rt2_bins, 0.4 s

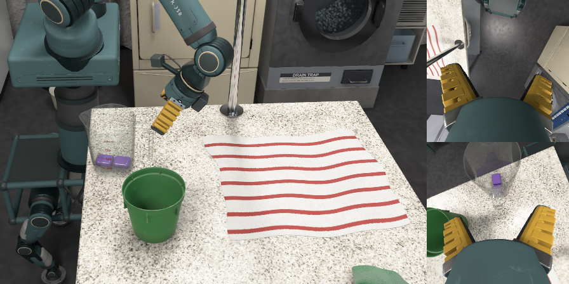R 285 -532 170, -56 13 -82, 22 98 0, 87. L 393 -18 460, 0 0 -100, 0 100 0, 87. Camera 239 -1486 848, 14 77 -62, 99 -13 6

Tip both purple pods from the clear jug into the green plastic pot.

0 122 129 119 127 129 128 45 128 128 128 128 128 128 1
